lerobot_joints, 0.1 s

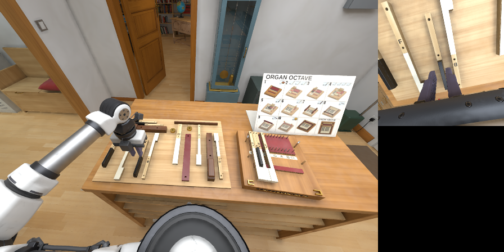R joints -100 91 82 124 84 96 -25, 553 243 976, 0 -1 -100, 1 -100 1, 20. Torso joints 666. Base. Camera 251 6 1459, 70 5 -71, 7 -100 0
{"j1.pos": -99.8, "j2.pos": 90.9, "j3.pos": 81.8, "j4.pos": 124.0, "j5.pos": 84.3, "j6.pos": 96.2, "j7.pos": -25.0, "grip.pos": 18, "t1.pos": 665.8, "forward.pos": 0.0, "left.pos": 0.0, "turn_left.pos": 0.0}

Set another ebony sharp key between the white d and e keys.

{"j1.pos": -99.8, "j2.pos": 90.6, "j3.pos": 82.5, "j4.pos": 124.3, "j5.pos": 85.2, "j6.pos": 95.7, "j7.pos": -25.2, "grip.pos": 18, "t1.pos": 665.9, "forward.pos": -0.1, "left.pos": 0.0, "turn_left.pos": 0.0}
